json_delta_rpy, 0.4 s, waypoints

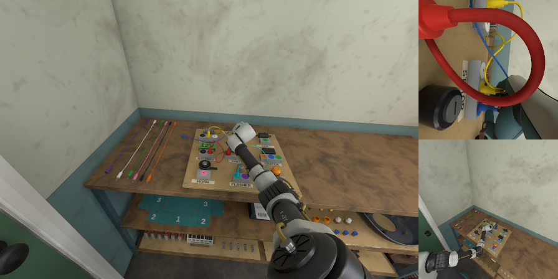R 513 -724 35, -4 -75 -66, 100 -9 4, 0, tips 15 37 106, 18 59 109, 6 45 63, -10 43 56, -22 42 51. Base. Head -41 34. Camera 89 -64 561, 59 -54 -60, -65 -76 4

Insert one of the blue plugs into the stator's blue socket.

{"arm": {"position": {"x": 0.4, "y": 2.2, "z": 0.6}, "rotation": {"roll": 0.1, "pitch": 0.0, "yaw": 0.0}, "grip": 0.22, "thumb": {"thumb_x": 1.0, "thumb_y": -17.3, "thumb_z": 2.0}, "index": {"index_x": -2.0, "index_y": 16.9, "index_z": -1.1}, "middle": {"middle_x": 0.0, "middle_y": -0.5, "middle_z": 7.3}, "ring": {"ring_x": 0.1, "ring_y": -2.6, "ring_z": 9.8}, "little": {"little_x": 0.9, "little_y": -3.0, "little_z": 7.5}}, "base": {"forward": -0.1, "left": -0.1, "turn_left": 0.0}}
